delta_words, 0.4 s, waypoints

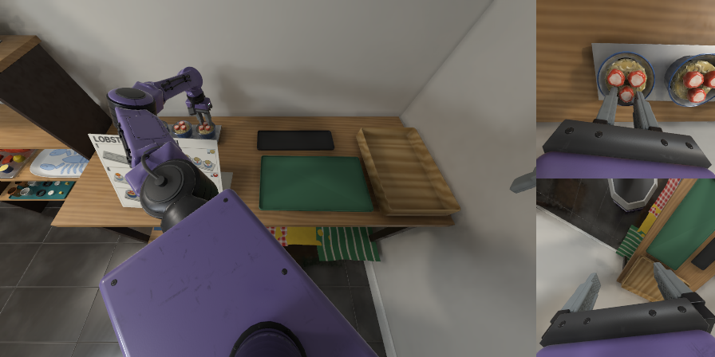R 420 236 89, 0 100 0, -66 0 75, 94. L -304 618 674, -1 100 -1, -98 0 18, 30. Base. Head 49 60. Camera 1514, 0 87 50, 100 0 0

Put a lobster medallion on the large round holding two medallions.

R right 0 L up 12 tipaway 0 open 1 B500500500 E499500
